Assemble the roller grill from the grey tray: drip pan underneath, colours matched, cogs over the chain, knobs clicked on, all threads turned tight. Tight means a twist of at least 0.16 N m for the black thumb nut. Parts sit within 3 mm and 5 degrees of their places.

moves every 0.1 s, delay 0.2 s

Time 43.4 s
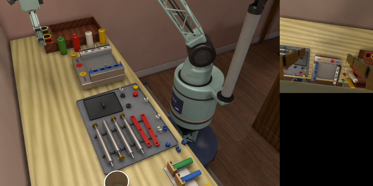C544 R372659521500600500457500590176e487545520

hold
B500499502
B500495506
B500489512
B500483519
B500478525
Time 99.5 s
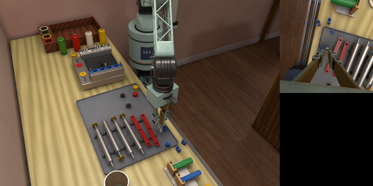C544 R526730438500600500416500445018e522581537

R500510499
R500509500
R500507501
R500504500
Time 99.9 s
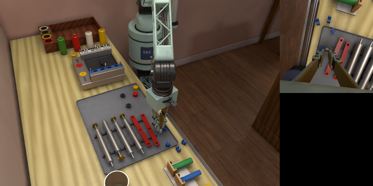C544 R526735438500600500416500445018e522583536

hold
hold
R500500500500500500482
hold
hold
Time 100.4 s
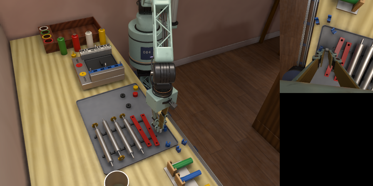C544 R526736438500600500416500445018e522584535

hold
hold
hold
hold
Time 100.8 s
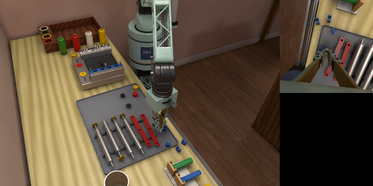C544 R526736438500600500416500445013e522584535

hold
R500493500
R500485500
R499473502
R497466504
R491458512500498500500
R485457520501495500500
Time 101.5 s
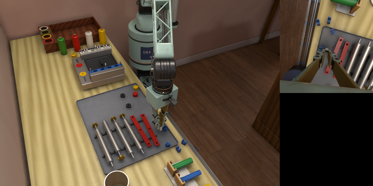C544 R526730438500600500416500445013e522581537

R478463530501492500500
R473474537502490500500
R470484542502488500500
R469489544502488500500
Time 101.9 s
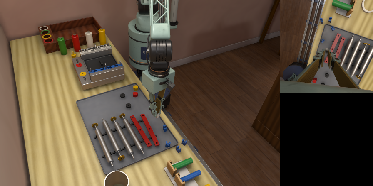C544 R520713446500600499420499440013e518567548

R468492544502488501500
R467493544502488501500
R467493544502487501500
R468493545502487501500
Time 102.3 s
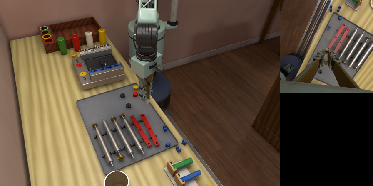C544 R508708465501600498432499427013e511554562

R468493545502488501500
R467493545502488501500
R467493544503487501500
R468492544502487501500
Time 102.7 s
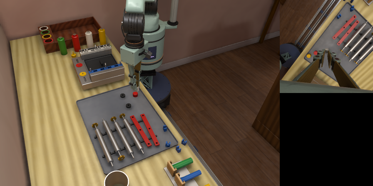C544 R494704484501600498447498415013e504544575

R468493544502488501500
R468492545502488501500
R468493544502488501500
R468493544502488501500
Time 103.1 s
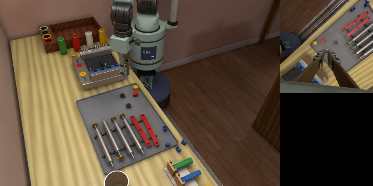C544 R481701502501600498463498407013e498536588

R467493544502487501500
R467493544502487502500
R468493544502488502500
R468493544502488502500
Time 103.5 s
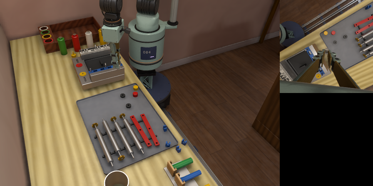C544 R467698521501600498481498402013e493530602

R467493545503488501500
R468493545503488501500
R468492544502488501500
R468492544502487502500
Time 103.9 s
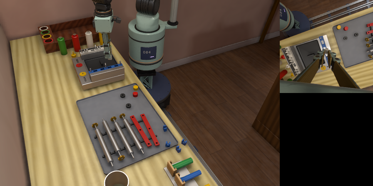C544 R454695540501600498499498400013e489525615

R467493544502487502500
R467494545503488502500
R467494545503488502500
R468496544502488501500
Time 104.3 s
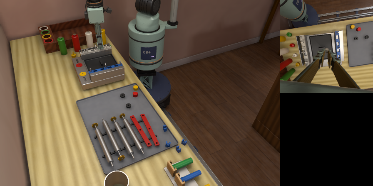C544 R441692559501600498518498402013e486522627

R469506542502489501500
R471518539502491502500
R479531529503494502500
R487537518
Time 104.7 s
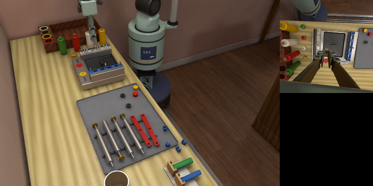C544 R427691578502600497535497406013e483520637

R493536508
R497529503
R499520500
R500514500
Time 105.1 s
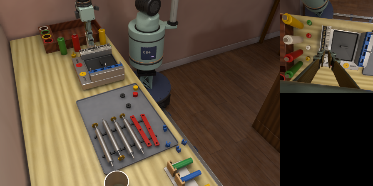C544 R421705587501600500540499408013e472524632

R500506500
hold
hold
hold
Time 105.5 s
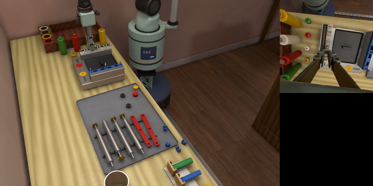C544 R421711587500600500540500408013e468526628

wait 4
R499501499
R499503499
R499504499
R500504500
R500504500
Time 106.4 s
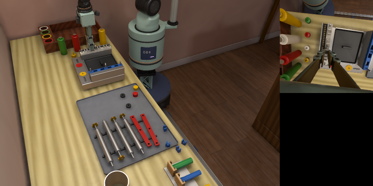C544 R421711586500600500540500408013e467527627

R500505500
R500505500
R500504500
R500504500
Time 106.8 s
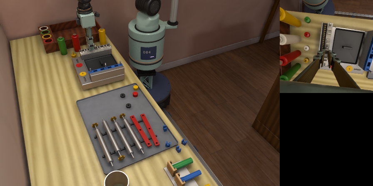C544 R421713586500600500540500408013e466527626

R500504500
hold
hold
R500500500
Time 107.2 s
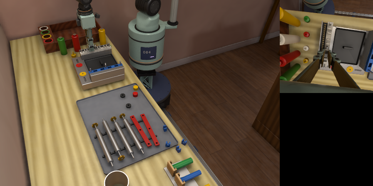C544 R421715586500600500540500408013e465528625

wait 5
R500500500500500500510
R500500500500500500509
hold
hold
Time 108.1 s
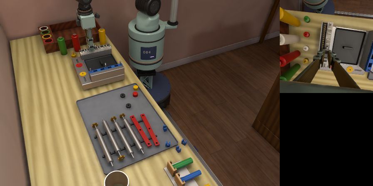C544 R421715586500600500540500408013e465528625

hold
R500495500
R500488500
R501476499
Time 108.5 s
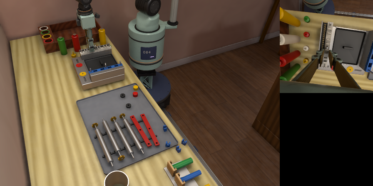C544 R421715586500600500540500408022e465528625

R502466496
R510461489500502500500
R518462478500504500506
R525473467500508500500
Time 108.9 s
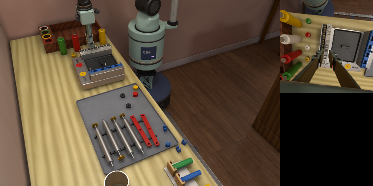C544 R421706586500600500540500408022e472524630

R531487460500512499500
R534500455500514499500
R535505455499515498500
R535508455499515498500
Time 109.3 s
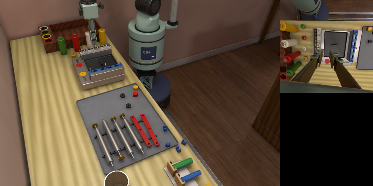C544 R431694573499600500529501404028e483521632

R535508455498516498500
R536509455498516498500
R535508456498516498500
R535509455498515498500
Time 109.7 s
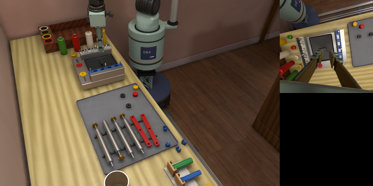C544 R445696554499600502507502400028e487524620

R536508454498515499500
R536508455498516499500
R536508455497516498500
R535509456497516498500
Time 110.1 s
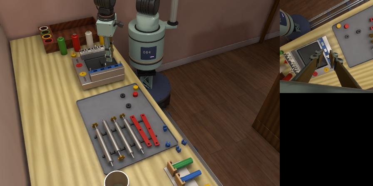C544 R460700536498600502484502401028e491528607

R535509456498515498500
R535509455498515498500
R535508454498516499500
R536508455498516499500
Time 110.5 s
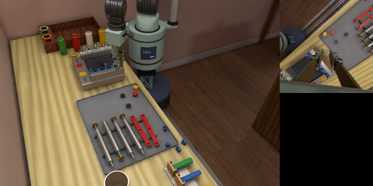C544 R474703517499600502461501408028e496533595

R536509455498515499500
R535509455498515499500
R535508455498516499500
R535509455498516498500
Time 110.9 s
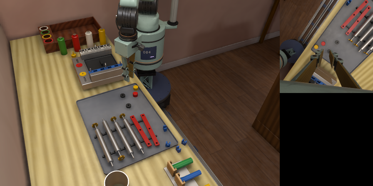C544 R489706498499600502441501419028e503540581

R536509455498516498500
R535509455498516499500
R535509455498515499500
R535509456498515499500
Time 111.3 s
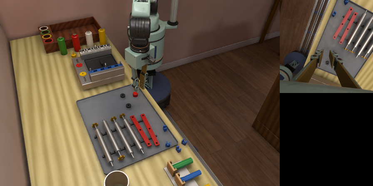C544 R503709479499600502424501435028e509549568

R535509455497516499500
R536510455497516500500
R535511456498515500500
R532516459498514499500
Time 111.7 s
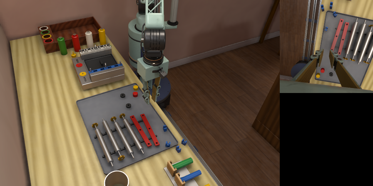C544 R518712460499600502411500455028e517560556

R527522464498512499500
R520526474498509499500
R513527484498505499500
R506522492497502499500
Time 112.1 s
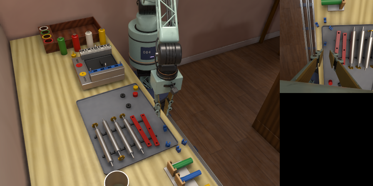C544 R531718443499600502403500474028e525574543

R503516496
R501509499
hold
hold
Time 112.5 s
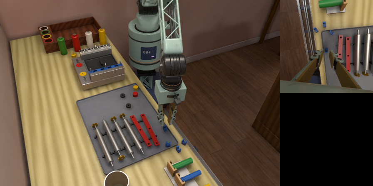C544 R535727439500600501402500479028e527580538

hold
hold
hold
hold
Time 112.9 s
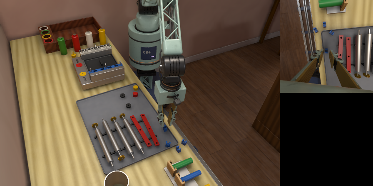C544 R535728439500600500402500478028e526580538

R500505500
R500510500
R500516500
R500517499500499500500
R500514499
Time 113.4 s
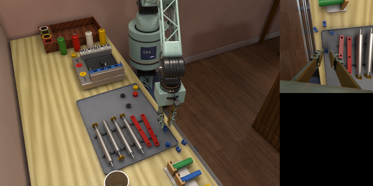C544 R535731439500600500402500478028e526581538

R500509500
R500504501
hold
hold
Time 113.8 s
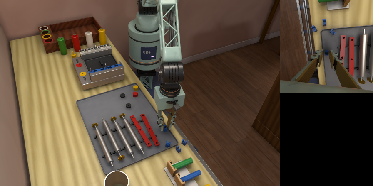C544 R535736439500600500403500478028e527584535

R500500500500500500472
hold
hold
hold
hold
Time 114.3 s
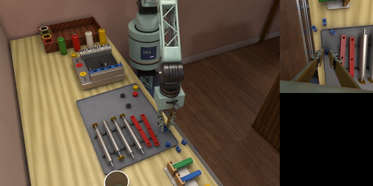C544 R535736439500600500403500478018e527584535

hold
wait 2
R500493500
R500484500
R498472503
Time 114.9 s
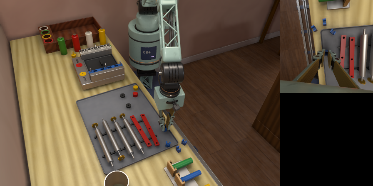C544 R535736439500600500403500478013e527584535

R496465506500501500500
R490459515501505500500
R484459524501509500500
R478466533501513500500
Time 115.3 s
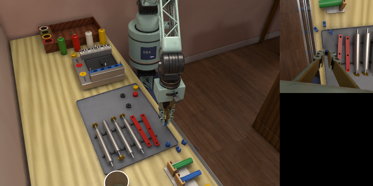C544 R533724441500600499402500479013e526578540

R474473540501516500500
R471483543502518500500
R470486545503518500500
R470489545503518500500
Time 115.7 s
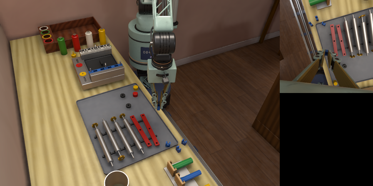C544 R524710455500600498400500499013e521562553

R470489546503517500500
R470489546502517501500
R469489546502517501500
R469488546502518501500
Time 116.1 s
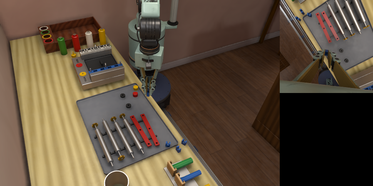C544 R511705474501600498403501525013e514549567

R469489545503518500500
R470488545503517500500
R470489545502517501500
R470489546502518501500
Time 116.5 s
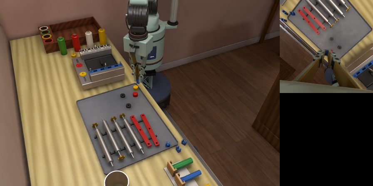C544 R499700494501600498413502549013e508539582

R469489546502518501500
R469488546503517501500
R470488545503517501500
R470490545503517501500
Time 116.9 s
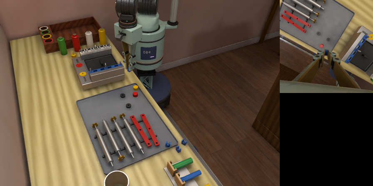C544 R486695513501600498428502570013e503531597

R470492546502517501500
R470501545502517501500
R472512542502516501500
R478527530503511501500
